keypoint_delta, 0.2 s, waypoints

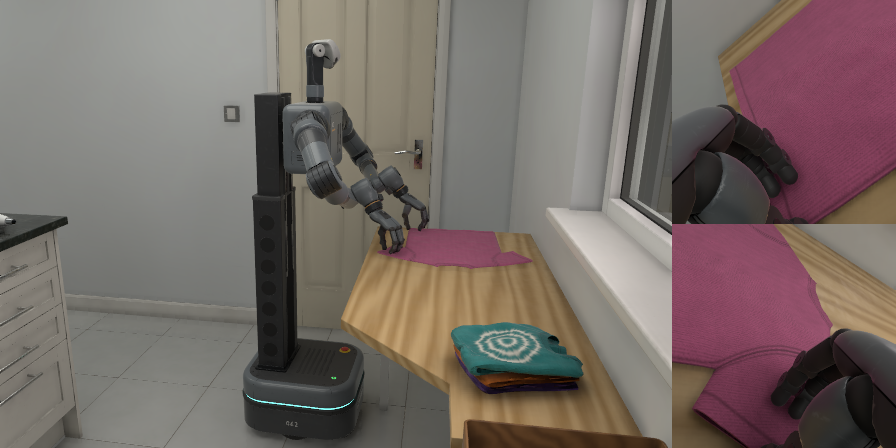R 192 597 1914, 1 100 0, 75 -1 -66, 32, tips 17 23 124, 26 71 124, 6 71 124, -15 71 121. L 313 597 2189, -1 100 -1, -98 -1 19, 28, tips 17 -24 123, 26 -69 124, 6 -68 124, -15 -69 121. Base. Camera 614, 0 26 97, 100 0 0

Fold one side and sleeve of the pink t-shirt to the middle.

R501503500494499503502500497t500500500i500500500m500500500r500499500 L500503501495501499504501497t500499500i500499500m500499500r500501500 B500500499
